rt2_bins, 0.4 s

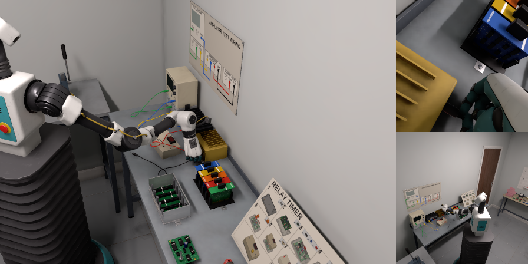R 395 -621 21, 32 14 -94, -74 -59 -34, 0, tips 11 44 103, 20 51 106, 6 44 70, -10 41 61, -21 39 56. Base. Camera -993 -1006 1207, 79 21 -58, 28 -96 3

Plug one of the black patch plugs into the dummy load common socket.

0 117 134 156 128 129 134 199 133 116 129 127 133 128 128 128 129 128 128 129 128 128 129 128 128 128
